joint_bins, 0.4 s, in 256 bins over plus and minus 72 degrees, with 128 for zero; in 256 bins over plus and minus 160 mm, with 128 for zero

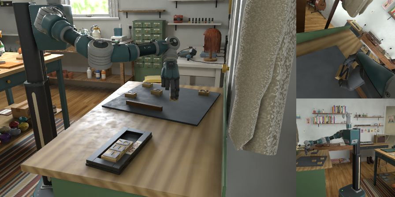R joints 62 40 -60 72 31 -112 114, 608 -364 74, 0 -4 -100, -12 -99 4, 45, tips 15 15 124, 24 76 125, 7 76 125, -10 41 63, -21 40 57. Torso joints 736. Base. Camera 427 -1354 429, 6 93 -35, 100 -7 -1

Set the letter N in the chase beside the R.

116 167 128 162 136 157 104 79 128 128 128 128 127 127 127 126 127 128 128 125 128 128 127 127 128 128 128
